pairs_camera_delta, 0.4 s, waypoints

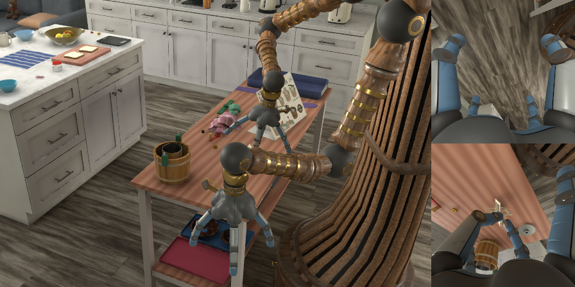R 172 -2 1874, -17 83 53, -29 47 -83, 7, tips 0 -13 179, 133 0 168, 0 13 180, -133 0 168. L 47 281 1304, -2 87 50, -1 -50 87, 195, tips 0 110 179, 110 0 179, 0 -110 179, -110 0 179. Base. Camera 1714, 2 -87 -50

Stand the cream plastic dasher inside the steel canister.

R: position x=-37 y=-43 z=-11 rotation rx=+0.5 ry=-0.8 rz=+1.4 grip=-7 thumb thumb_x=+0 thumb_y=+4 thumb_z=-2 index index_x=+0 index_y=+0 index_z=+0 middle middle_x=+0 middle_y=-6 middle_z=-3 ring ring_x=+0 ring_y=+0 ring_z=+0 | L: position x=+0 y=+0 z=+0 rotation rx=+0.0 ry=+0.0 rz=+0.0 | base forward=+0 left=+0 turn_left=+0.0
